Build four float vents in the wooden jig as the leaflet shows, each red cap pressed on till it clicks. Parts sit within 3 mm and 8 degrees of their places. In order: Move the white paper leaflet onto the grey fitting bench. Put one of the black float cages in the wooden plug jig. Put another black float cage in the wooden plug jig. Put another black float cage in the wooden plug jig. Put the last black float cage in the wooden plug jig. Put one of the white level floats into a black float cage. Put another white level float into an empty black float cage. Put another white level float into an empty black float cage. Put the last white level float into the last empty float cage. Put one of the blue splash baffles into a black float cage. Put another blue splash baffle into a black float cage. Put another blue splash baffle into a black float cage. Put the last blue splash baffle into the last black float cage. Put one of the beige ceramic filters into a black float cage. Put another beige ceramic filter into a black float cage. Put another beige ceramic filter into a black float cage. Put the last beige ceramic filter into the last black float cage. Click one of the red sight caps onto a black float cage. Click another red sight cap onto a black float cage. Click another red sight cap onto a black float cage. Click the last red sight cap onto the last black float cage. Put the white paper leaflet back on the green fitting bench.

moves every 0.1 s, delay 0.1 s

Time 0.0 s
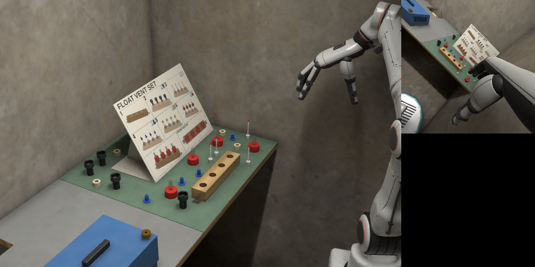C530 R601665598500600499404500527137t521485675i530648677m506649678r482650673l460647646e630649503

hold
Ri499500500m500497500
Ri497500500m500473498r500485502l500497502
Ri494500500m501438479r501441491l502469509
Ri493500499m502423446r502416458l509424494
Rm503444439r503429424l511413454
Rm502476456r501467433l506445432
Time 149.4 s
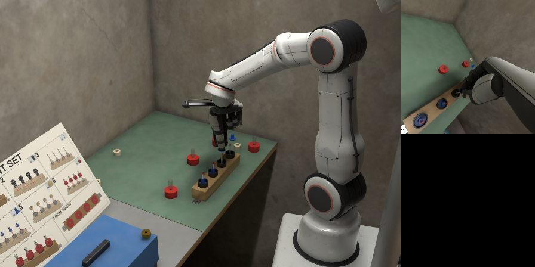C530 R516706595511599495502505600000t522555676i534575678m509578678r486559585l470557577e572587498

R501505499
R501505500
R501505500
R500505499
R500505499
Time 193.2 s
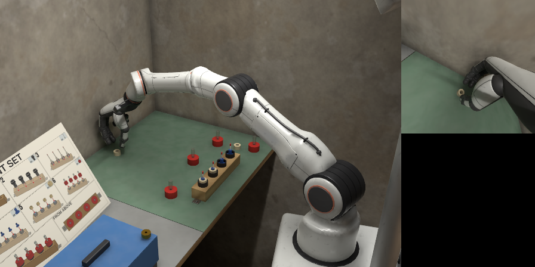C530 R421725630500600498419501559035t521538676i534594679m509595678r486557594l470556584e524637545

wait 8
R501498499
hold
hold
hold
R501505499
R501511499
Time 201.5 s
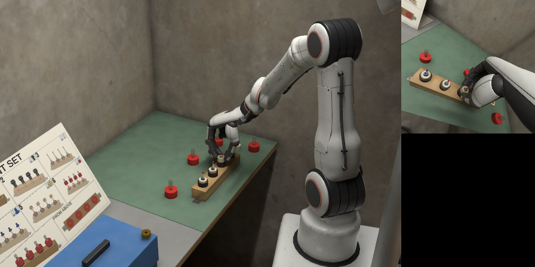C530 R517719596496600497419499559019t522546676i534587678m509584678r486559585l470557577e574588508

R500504499t500499500i500501500m500501500
R500502499t500499500i500502500m500503500
Rt500498500i500503500
Rt500497500i500504500m500505501
Rt500494500i500506500m500512501r500500503l500499502
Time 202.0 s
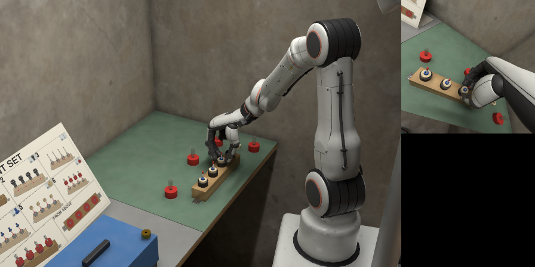C530 R517720596496600497419499559023t522543677i534589679m509585677r486559585l470557577e574588509

Rt499496500m500513502l500499505
Ri500502500m500510501l500499505
Rm500501500r500500503l501500505
Rm500497500
R500498499r500500503
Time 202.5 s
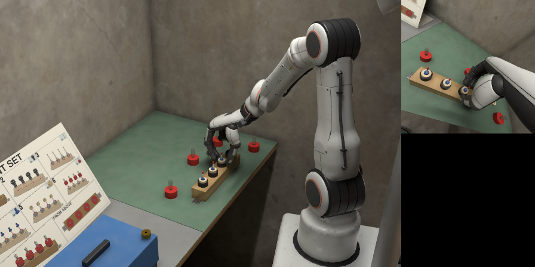C530 R517720596496600497419499559036t521539677i534594678m509597678r486559589l469556582e574589509

R500490499m500498500r500500503l500500501
R500481500
R501474501r500499502
R502473504
R506480515499503500500
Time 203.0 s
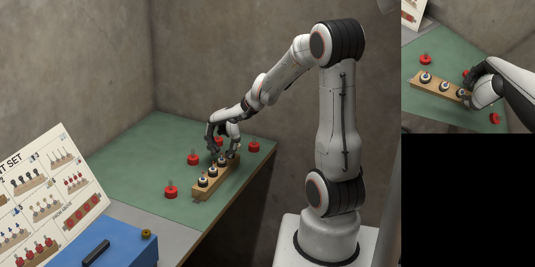C530 R517712597496600497419499559034t521539677i534594678m509594678r486558593l470556585e576587503

R511488528499505500500
R516496539498507501500
R518500544498509501500
R518505545499511501500
R518507545500512500500
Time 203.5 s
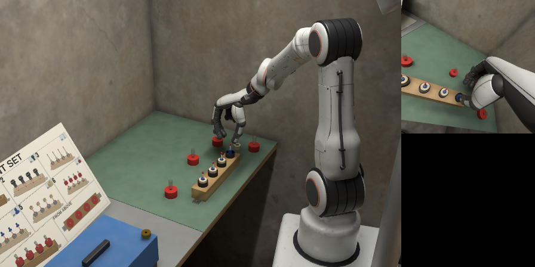C530 R523708612495600494426500567034t521539677i534594678m509594678r486558593l470556585e575589512

R517511543500511500500
R516515542500510501500
R514522536500509501500
R512527528501508501500
R507526516502506500500
